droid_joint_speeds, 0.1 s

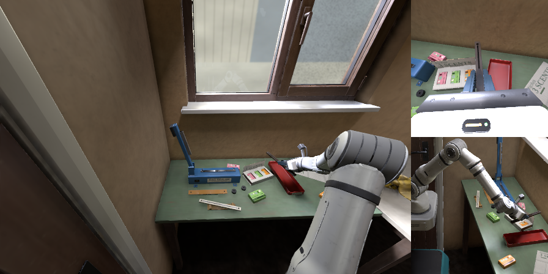R joints 30 37 97 79 45 62, 703 -194 136, 70 39 -59, 48 -88 -1, 16. Torso joints 393. Camera 13 163 688, 85 13 -51, 15 -99 0

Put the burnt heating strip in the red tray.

[0.08, 0.26, -0.01, 0.65, -0.36, -0.29, 0.90, 0.000]
